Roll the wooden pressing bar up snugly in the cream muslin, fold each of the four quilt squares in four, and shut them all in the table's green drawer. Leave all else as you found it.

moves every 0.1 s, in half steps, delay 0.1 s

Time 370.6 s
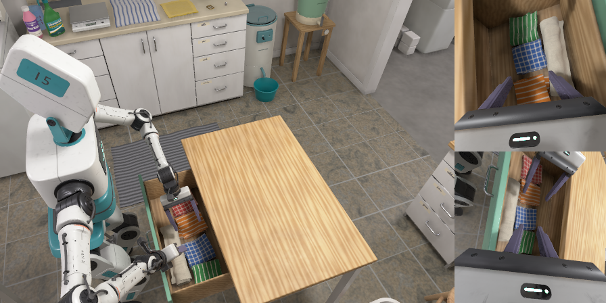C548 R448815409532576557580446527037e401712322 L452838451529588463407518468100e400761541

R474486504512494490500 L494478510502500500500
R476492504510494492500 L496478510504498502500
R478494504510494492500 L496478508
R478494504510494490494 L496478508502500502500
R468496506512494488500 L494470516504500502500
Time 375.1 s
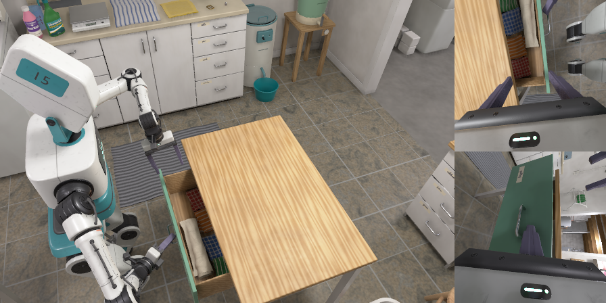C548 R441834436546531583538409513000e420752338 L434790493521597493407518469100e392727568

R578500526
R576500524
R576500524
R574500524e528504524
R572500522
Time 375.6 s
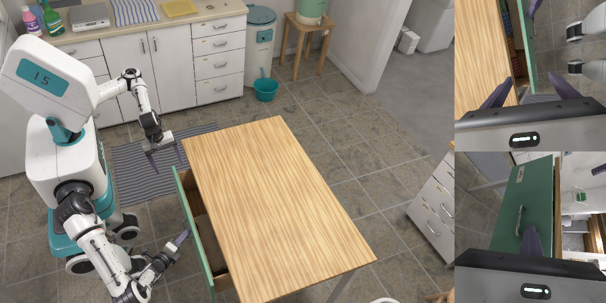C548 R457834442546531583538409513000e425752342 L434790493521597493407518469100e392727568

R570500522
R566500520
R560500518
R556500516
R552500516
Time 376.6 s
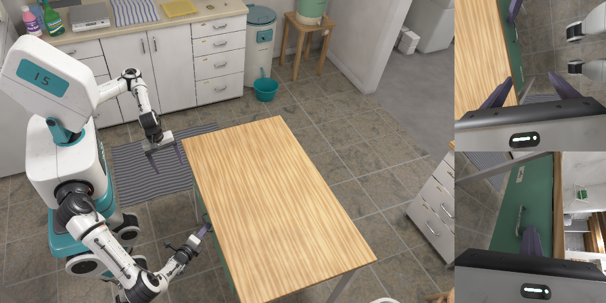C548 R477834449546531583538408513000e432754350 L434790493521597492407518469100e392727568

R534500508e514500516
R530500508
R528500506
R524500506
hold
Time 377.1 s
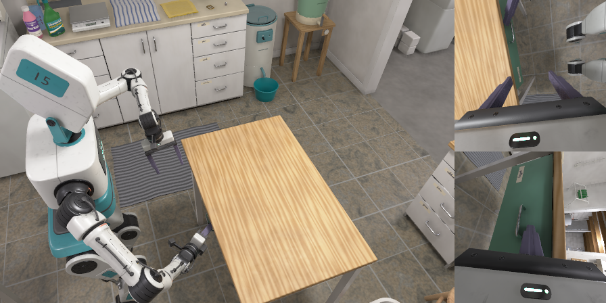C548 R481834450546531583538408513000e434754352 L434790493521597492407518469100e392727568

hold
hold
R518502504
R520502504
R522502504
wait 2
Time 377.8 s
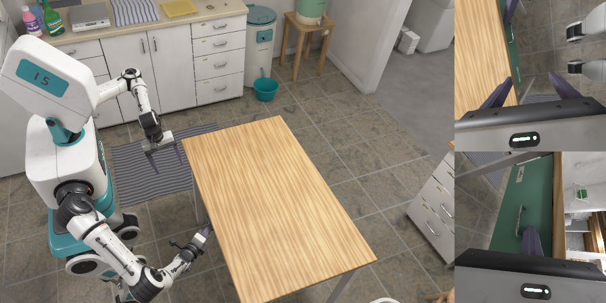C548 R482834450546531584538408513000e434754352 L434790493521597493407518469100e392727568

R510500498
R498498492
R484496484
R466496478500502500510 L500500500500500500503
R460494474500500500509
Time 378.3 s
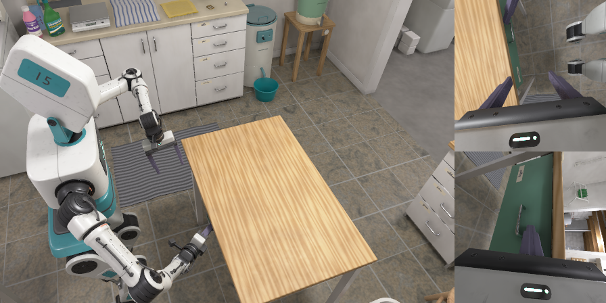C548 R479833448547531583538408513000e432753348 L434790494521598492407517469100e392727569

R456494468500500500535 L500500500500498500507
R454490460498500502500e480476468
R450488454498500504540 L500500500500500500505
R450486452500500502540
R448488450500502504540 L500502500500500500507
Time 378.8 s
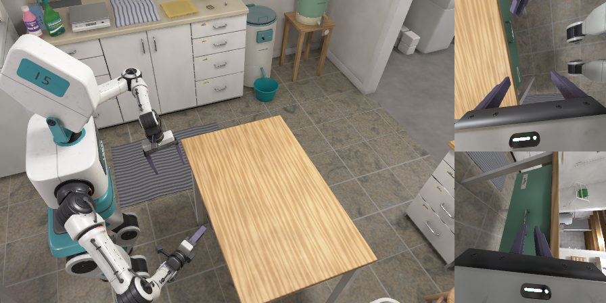C548 R467831438547533582540409514044e425747339 L434790494521598492407517468112e392727568

R448484450498502504536
R444486450498500504540 L500500500500500500505
R444486450498500504500
R446486452500500504520 L500500500500500500504
R456486460500500502500
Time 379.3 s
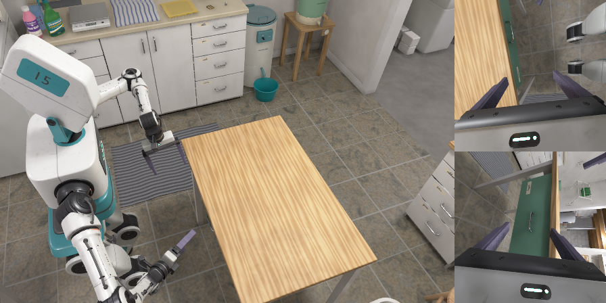C548 R452827424547536581543411515121e415738329 L434790494521598492407517468128e392727568

R464490470500500502500
R482494484500500502500
R494500496
R500502500500500500500
hold
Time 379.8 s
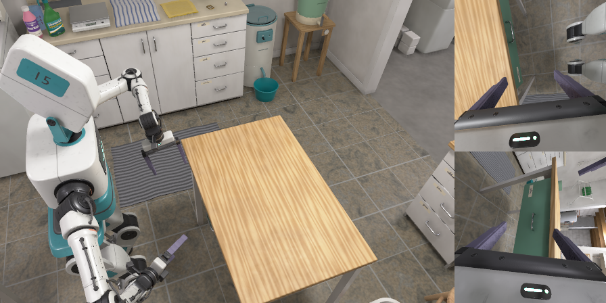C548 R446825418546537581545412515128e413735327 L434790494521598492407517468128e392727568

hold
hold
hold
hold
hold
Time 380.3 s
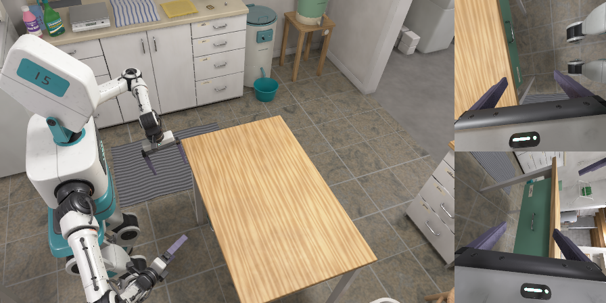C548 R446825418546537581544412515128e413735327 L434790494521598492407517468128e392727568

hold
hold
hold
hold
hold
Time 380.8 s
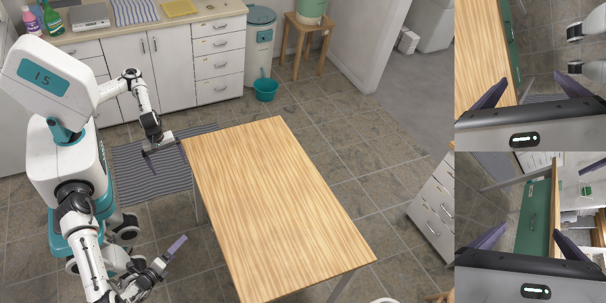C548 R446825418546537581544412515128e413735327 L434790494521598492407517468128e392727568

done
